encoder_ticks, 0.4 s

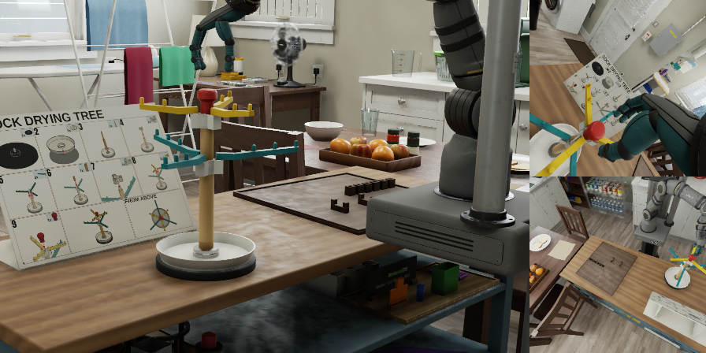R joints -64 15 -9 77 -25 63 51, 386 379 379, 0 -1 -100, 98 20 0, 49, tips 11 8 104, 18 70 105, 3 70 105. Torso joints 579. Base. Camera -715 1361 495, 68 -70 -21, -71 -70 2
1317,2221,1942,2922,1759,2762,2626,49,11,8,104,18,70,105,3,70,105,579,0,0,2048

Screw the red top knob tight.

1294,2067,1955,3008,1731,2838,2626,70,12,-2,104,17,80,105,4,80,105,579,0,0,2048
